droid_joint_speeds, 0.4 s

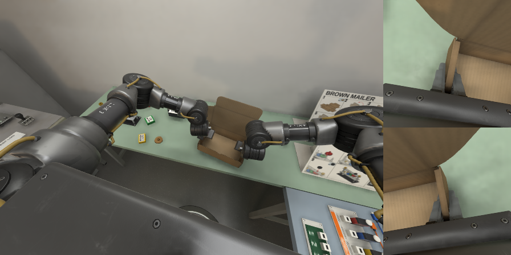R joints 84 14 -117 108 -72 -46 16, 535 -145 51, 54 -8 -84, -16 -99 -1, 9. L joints 80 14 -107 99 -62 -43 -20, 570 77 57, 53 -7 -85, -16 -99 -2, 9. Torso joints 733. Base. Camera 123 22 663, 60 19 -78, 30 -95 0

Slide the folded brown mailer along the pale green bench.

[0.05, -0.02, -0.05, 0.02, 0.03, 0.03, 0.04, 1.00, 0.01, 0.00, 0.01, 0.01, -0.02, 0.01, 0.02, 1.00, 0.002, 0.000, 0.000, 0.000]
